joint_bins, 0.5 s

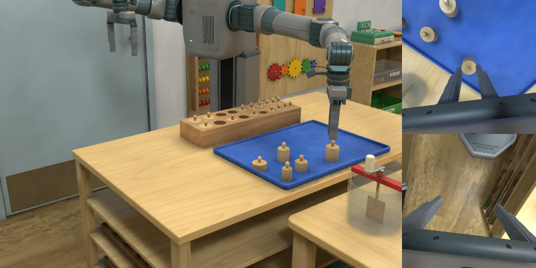R joints 104 32 -84 114 -74 97 -96, 511 -109 1017, 0 0 -100, 0 100 0, 128. L joints 86 77 -86 46 -90 89 -89, 473 851 859, 0 -1 -100, -85 -53 1, 34. Torso joints 622. Base. Camera 1884 1524 1432, -70 -62 -35, -66 76 -1

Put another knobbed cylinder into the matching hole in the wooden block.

128 128 128 128 128 128 128 255 128 127 128 127 128 128 127 67 128 128 128 128
